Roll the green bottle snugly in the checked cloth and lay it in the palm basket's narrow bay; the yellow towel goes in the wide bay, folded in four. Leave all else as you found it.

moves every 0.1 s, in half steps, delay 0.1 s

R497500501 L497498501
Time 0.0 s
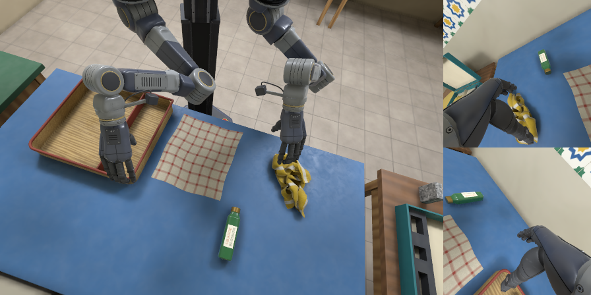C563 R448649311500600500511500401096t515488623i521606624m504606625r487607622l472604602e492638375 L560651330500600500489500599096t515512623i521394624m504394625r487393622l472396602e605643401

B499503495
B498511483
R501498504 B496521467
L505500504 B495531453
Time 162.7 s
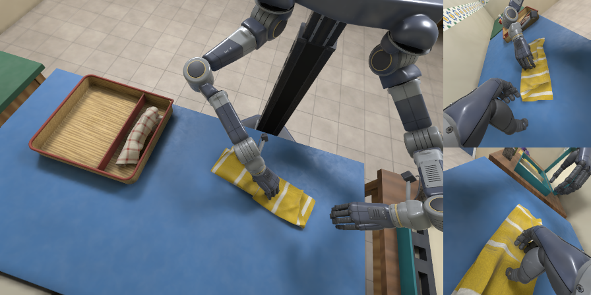C563 R560700311500600499587500450050t515511624i521577625m504575625r488571621l473590609e493635385 L615669278500600500599500489050t515486625i521420625m504420625r488420622l472418609e680640332

Ri500495500m500495500r500495500
R496512505i500495500m500495500r500495500
Ri500495500m500495500r500495500
Ri500495500m500495500r500495500
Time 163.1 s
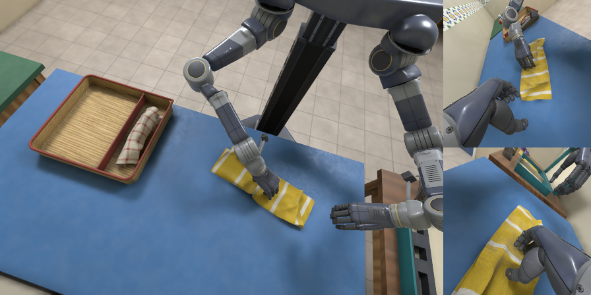C563 R560700311500600499587500450047t514510624i521573625m504571625r488566622l472590609e493635385 L615669278500600500599500489050t515486625i521420625m504420625r488420622l472418609e680640332

Ri500495500m500495500r500495500
Ri500495500m500495500r500495500
Ri501495500m500495500r500495500
Ri501495500m500495500r500495500
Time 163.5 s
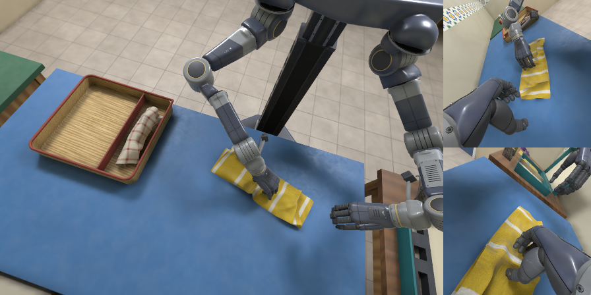C563 R560700311500600499587500450042t514510624i520569625m504565625r488559622l472590609e493635385 L615669278500600500599500489050t515486625i521420625m504420625r488420622l472418609e680640332

Ri500495500m500495500r500495500
Ri500495500m500495500r500495500
Ri500495500m500495500r500495500
Ri500495500m500495500r500495500
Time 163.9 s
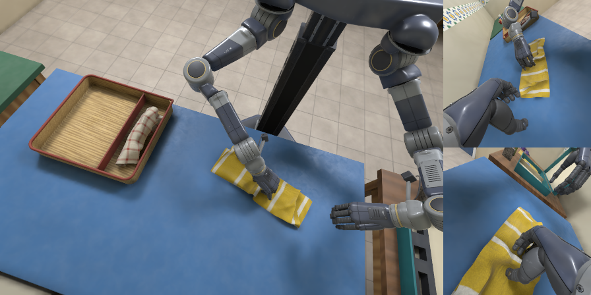C563 R560700311500600499587500450036t514510624i521563625m504560625r488553622l472590609e493635385 L615669278500600500599500489050t515486625i521420625m504420625r488420622l472418609e680640332

Ri500495500m500495500r500495500
Ri500495500m500495500
Ri500495500m500495500
Ri500495500m500495500
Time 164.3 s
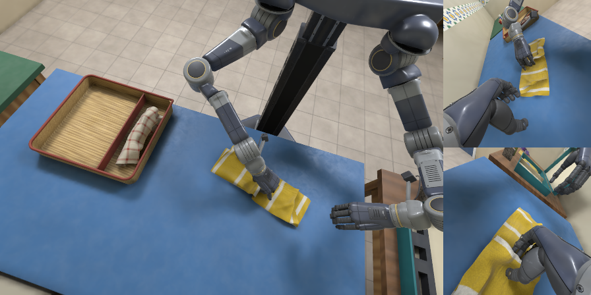C563 R560700311500600499587500450030t514510624i521557625m504554625r488547622l472590609e493635385 L615669278500600500599500489050t515486625i521420625m504420625r488420622l472418609e680640332

Ri500496500m500495500
Ri500496500m500495500
Ri500496499
Rt501507500m501500500
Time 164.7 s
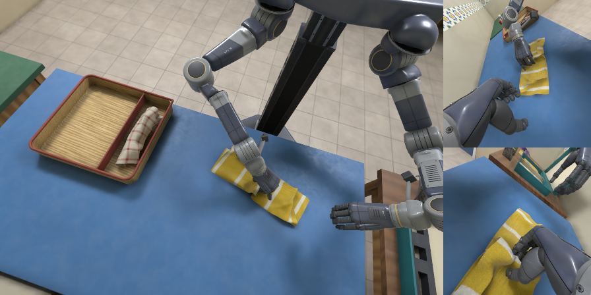C563 R560700311500600499587500450024t514510624i520550625m504548625r488547622l472590609e493635385 L615669278500600500599500489050t515486625i521420625m504420625r488420622l472418609e680640332

Rt501513500m500499500
R496510505t502518499i500497499m500498499
Rt502521497i500494498m500496498
Rt502519497i499493498
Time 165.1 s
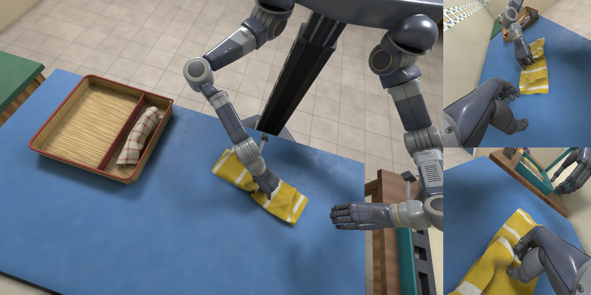C563 R559700311499600500587501450016t514516624i521548624m504546625r488547622l472590609e493635384 L615669278500600500599500489050t515486625i521420625m504420625r488420622l472418609e680640332

Rt502515498i499494498
Rm500499500
Rt501511498i500495498
Rt501512497
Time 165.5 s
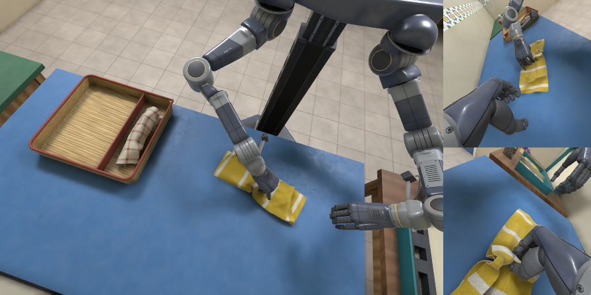C563 R559701311499600500587501450003t515526624i520543623m504544624r488547622l472590609e493635384 L615669278500600500599500489050t515486625i521420625m504420625r488420622l472418609e680640332

R499500502500500500500i500496498
R499496502
R499492502499500497500
R499472504498502495500t501512497
R501452504
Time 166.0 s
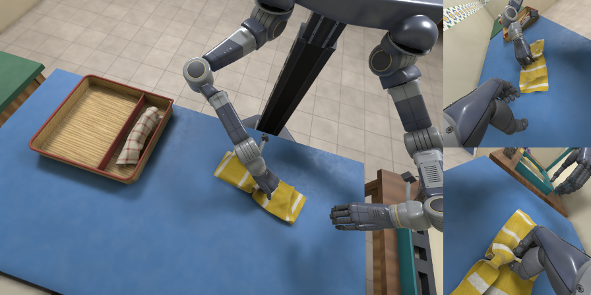C563 R559700311499600500587501450002t515527623i521543623m504544624r488547622l472590609e493635384 L615669277500600500599500489050t515486625i521420625m504420625r488420622l472418609e680640332

R499438504e491470497
R499430502e489460494
R499426502501500498500e491462495
R499432502e492468497
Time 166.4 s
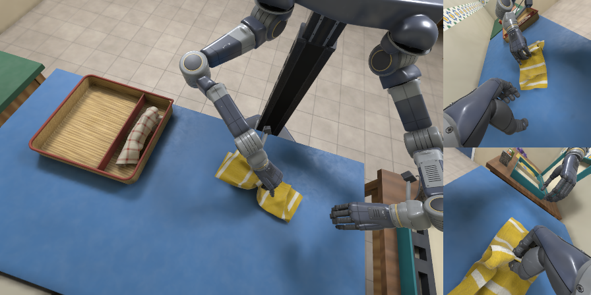C563 R559687311501600499586499449002t515527623i521543623m504544624r488547622l472590609e490629385 L615669278500600500599500489050t515486625i521420625m504420625r488420622l472418609e680640332

R499448502
R501466503
R501482503
hold
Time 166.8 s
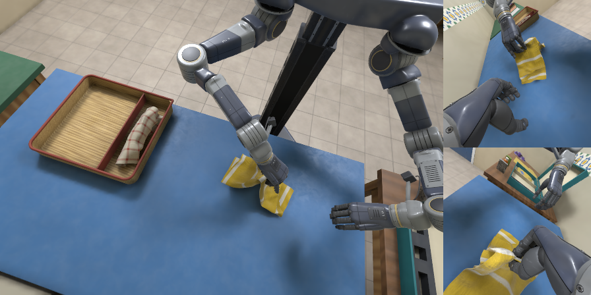C563 R559675311501600500586499449002t515527623i521543623m504544624r488547622l472590609e489623385 L615669277500600500599500489050t515486625i521420625m504420625r488420622l472418609e680640332

hold
R499500502
hold
hold
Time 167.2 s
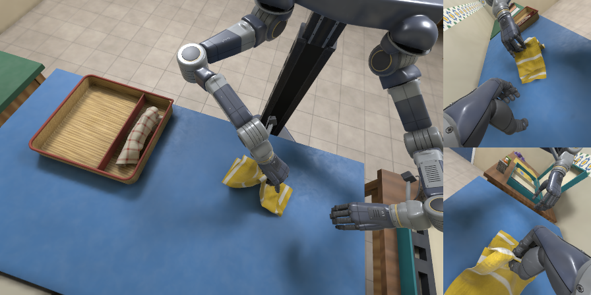C563 R559675311501600500586499449002t515527623i521543623m504544624r488547622l472590609e489623384 L615669277500600500599500489050t515486625i521420625m504420625r488420622l472418609e680640332

hold
R497500501
hold
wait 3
R499484504500502500500
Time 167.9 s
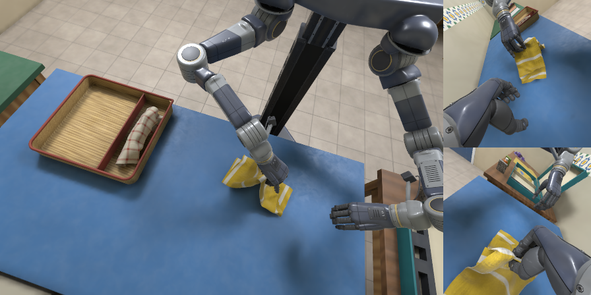C563 R559675311501600500586499449002t515527623i521543623m504544624r488547622l472590609e489623385 L615669277500600500599500489050t515486625i521420625m504420625r488420622l472418609e680640332

R497466503499504502500
R494440504499506502500e494464500
R491422507500510500500e490448505
R488418509500516500500
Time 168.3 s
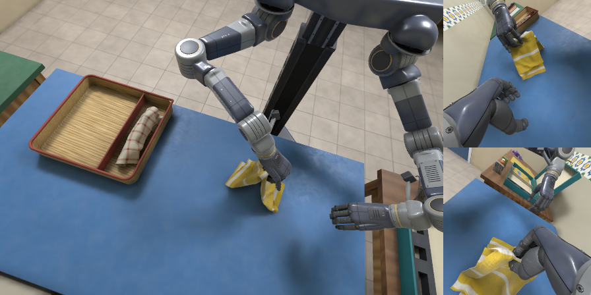C563 R558665311500600500584499446002t515527623i521543623m504544624r488547622l472590609e488618385 L615669277500600500599500489050t515486625i521420625m504420625r488420622l472418609e680640332

R483424513501518503500
R474442518502524501500
R465460521500530500500
R461468524500532500500e480464542
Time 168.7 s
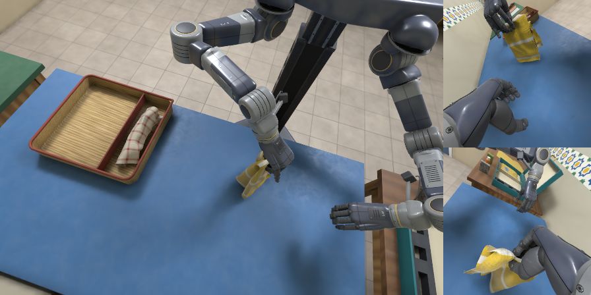C563 R553651314500600500574500433002t515527623i521543623m504544624r488547622l472590609e484608389 L615669277500600500599500489050t515486625i521420625m504420625r488420622l472418609e680640332

R461474526500534500500
R461476526500534500500
R459476525500534500500
R459476525500534500500
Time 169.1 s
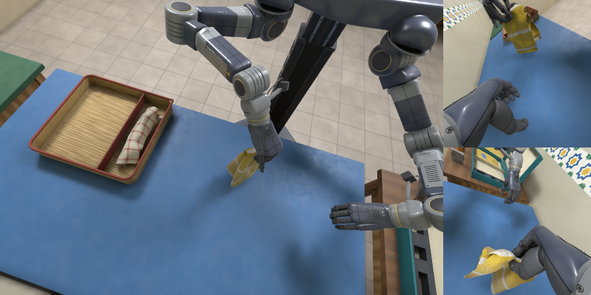C563 R544645319500600500554500416002t515527623i521542623m504544624r488547622l472590609e480600400 L615669278500600500599500489050t515486625i521420625m504420625r488420622l472418609e680640332

R461476526500534500500
R461474524500534500500e492494533
R461474524500534500500e489514530
R461476526502534501500e491516524
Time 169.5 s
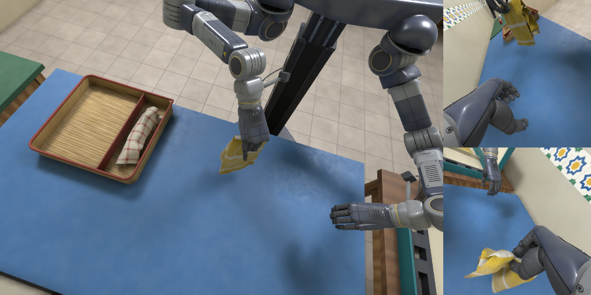C563 R535639325500600500530500404002t514527623i521542623m504544624r488547622l472590609e478596410 L615669278500600500599500489050t515486625i521420625m504420625r488420622l472418609e680640332

R459476525502534501500e494512523
R461476526500534500500e496508522
R461476526499534502500e498496523
R461474524499534502500e497498520
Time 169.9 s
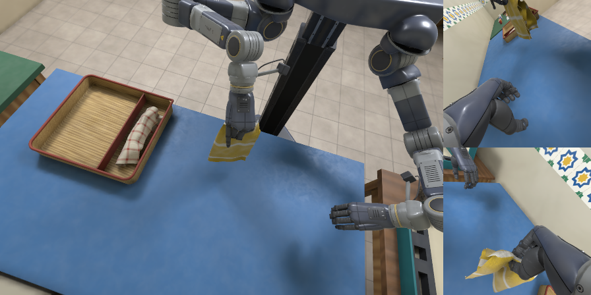C563 R526634330500600500503500400002t514527623i521542623m504544624r488547622l472590609e476599416 L615669277500600500599500489050t515486625i521420625m504420625r488420622l472418609e680640332

R461474524500532500500e497508514
R461478524502532501500
R466480524502530501500
R474482518500522500500
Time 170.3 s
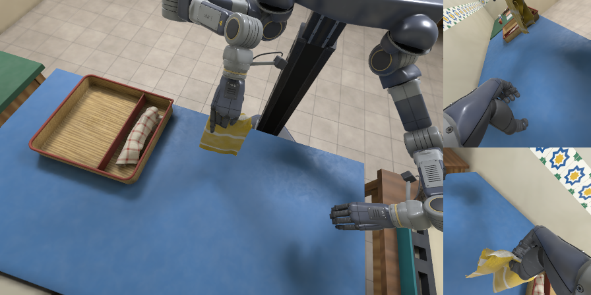C563 R517629335500600500478500403002t514527623i521542623m504545624r488547622l472590609e475598421 L615669277500600500599500489050t515486625i521420625m504420625r488420622l472418609e680640332

R485488512500514500500e499502504
R494494506e498512495
hold
hold
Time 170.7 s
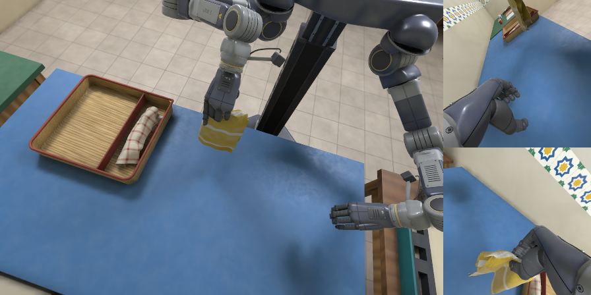C563 R513627337500600500469500405002t514527623i521543623m504545624r488547622l472590609e475598423 L615669278500600500599500489050t515486625i521420625m504420625r488420622l472418609e680640332

hold
hold
hold
hold
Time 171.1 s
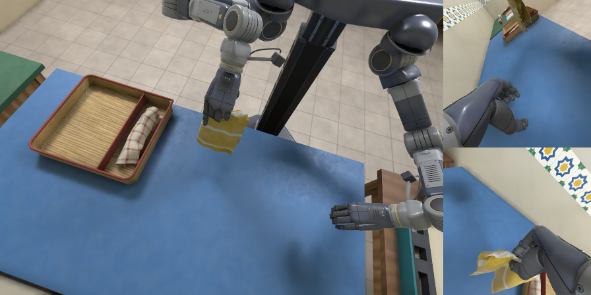C563 R514627337500600500469500405002t514527623i521543623m504545624r488547622l472590609e475598422 L615669278500600500599500489050t515486625i521420625m504420625r488420622l472418609e680640332

hold
R503498503
hold
hold
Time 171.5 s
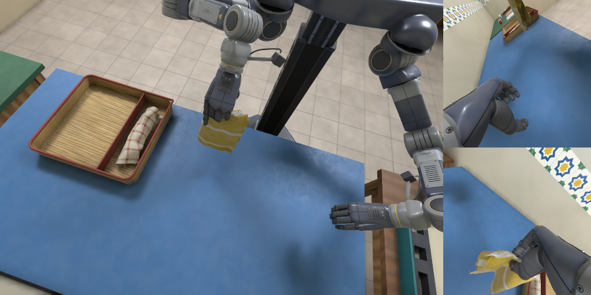C563 R514627337500600500469500405002t514527623i521543623m504545624r488547622l472590609e475598422 L615669277500600500599500489050t515486625i521420625m504420625r488420622l472418609e680640332

hold
hold
hold
hold
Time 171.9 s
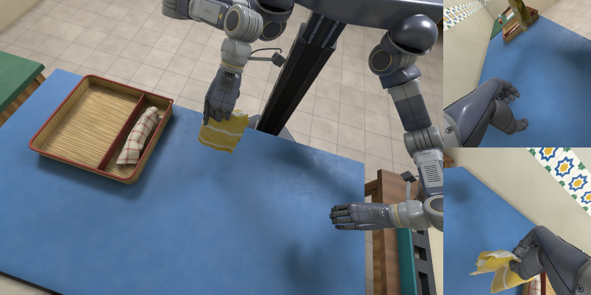C563 R514627337500600500469500405002t514527623i521543623m504545624r488547622l472590609e475598422 L615669277500600500599500489050t515486625i521420625m504420625r488420622l472418609e680640332

hold
hold
hold
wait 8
Re500512489
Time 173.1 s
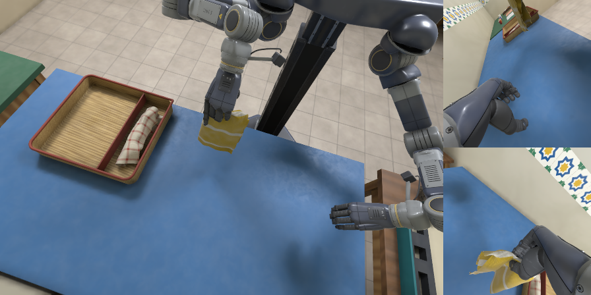C563 R514627337500600500469500405002t514527623i521543623m504545624r488547622l472590609e475598422 L615669278500600500599500489050t515486625i521420625m504420625r488420622l472418609e680640332

Re499530480
Re499542474
hold
hold
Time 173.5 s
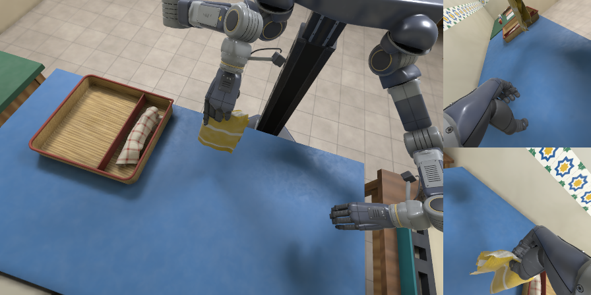C563 R514627337500600500469500405002t514527623i521543623m504545624r488547622l472590609e475604419 L615669277500600500599500489050t515486625i521420625m504420625r488420622l472418609e680640332

R501500503
hold
hold
hold
B500496500
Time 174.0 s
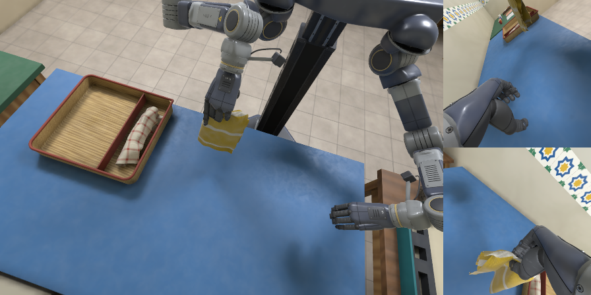C563 R514627337500600500469500405002t514527623i521543623m504545624r488547622l472590609e475605419 L615669278500600500599500489050t515486625i521420625m504420625r488420622l472418609e680640332

B500490500
B500482500
B500474500
B500466500
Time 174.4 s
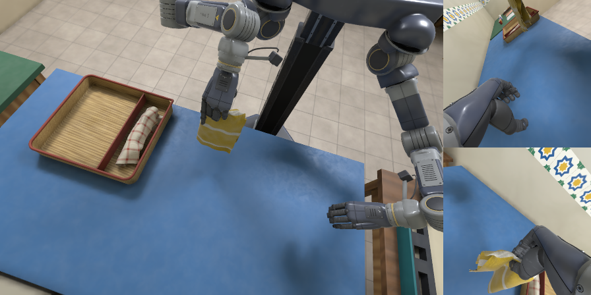C563 R511627338500600500469500405002t514527623i521543623m504545624r488547622l472590609e471605420 L612669279500600500599501489050t515486625i521420625m504420625r488420622l472418609e676640334

B500460501
B500454501
B500449501
B500444500
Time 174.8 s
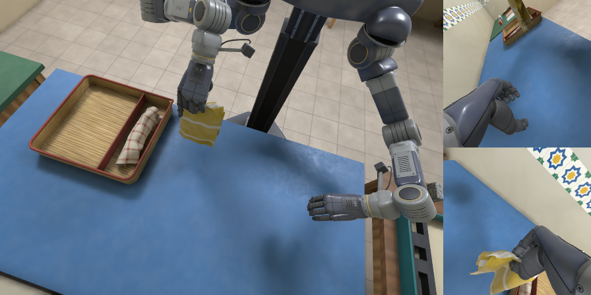C563 R494627344500600500469500405002t514527623i521543623m504545624r488547622l472590609e454605426 L595669284500600500599500489050t515486625i521420625m504420625r488420622l472418609e660640339

B500440500
B500437501
B501435501
B501433501
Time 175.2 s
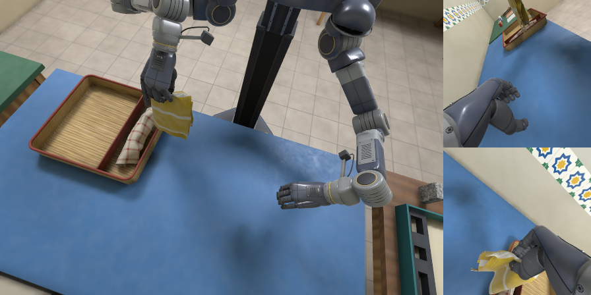C563 R469627352500600500470500405002t514527623i521543623m504545624r488547622l472590609e429605434 L570669293500600500599500489050t515486625i521420625m504420625r488420622l472418609e635640348

B500432501
B500433501
B500434501
B500436501
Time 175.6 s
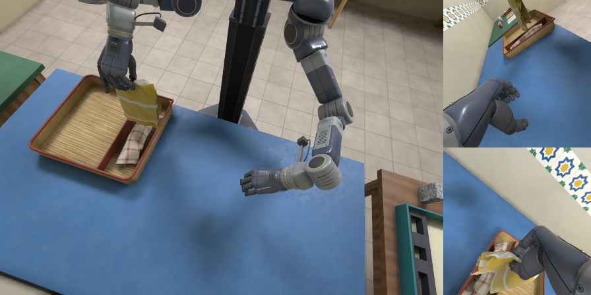C563 R440627361500600500470500405002t514527623i521543623m504545624r488547622l472590609e400605443 L541669302500600500599500489050t515486625i521420625m504420625r488420622l472418609e606640358

B500439501
B500443500
B500447500
B500453501
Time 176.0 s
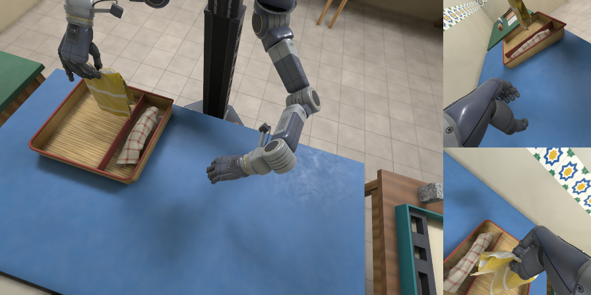C563 R414627370500600500470500405002t514527623i521543623m504545624r488547622l472590609e374605451 L515669311500600500599500490050t515486625i521420625m504420625r488420622l472418609e580640367

B500459501
L504500501500500500500 B500465500
B500472500
L504500501 B500479500
